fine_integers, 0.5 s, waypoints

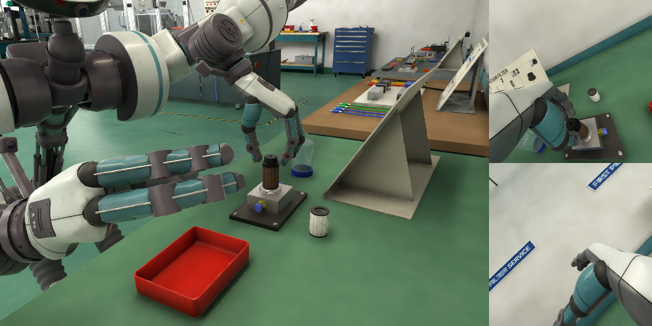R 755 -132 252, 41 91 5, 83 -39 40, 119, tips 21 -13 152, 30 130 154, 6 130 155. L 566 218 124, -2 0 -100, -84 -54 1, 34, tips 21 -30 153, 33 -85 154, 9 -85 155. Camera 1020 -345 393, -64 68 -37, 73 68 -2
75491,-13167,25153,-13232,-13150,-18356,11900,2128,-1345,15195,2995,12956,15362,573,13021,15452,56633,21760,12412,27510,-15023,-236,3448,2098,-2998,15348,3340,-8471,15423,929,-8502,15457

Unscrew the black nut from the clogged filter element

75522,-13151,25124,-13238,-13139,-18359,11900,2126,-1344,15195,2996,12954,15362,572,13020,15452,56771,21603,12612,18349,-25402,9,3421,2094,-3100,15336,3340,-8481,15421,933,-8466,15466
